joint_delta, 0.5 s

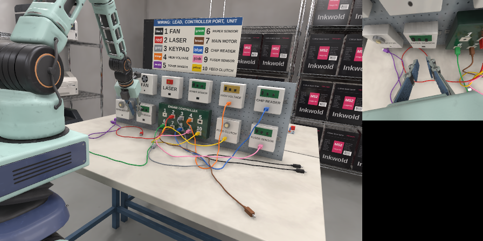R joints -17 32 1 115 10 -3 -10, 605 181 119, 56 17 -81, 30 -95 0, 26. Torso joints 416. Base. Camera -257 -544 369, 85 46 -24, 49 -87 7

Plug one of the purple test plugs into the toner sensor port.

R356594454356519547521500 B500500500
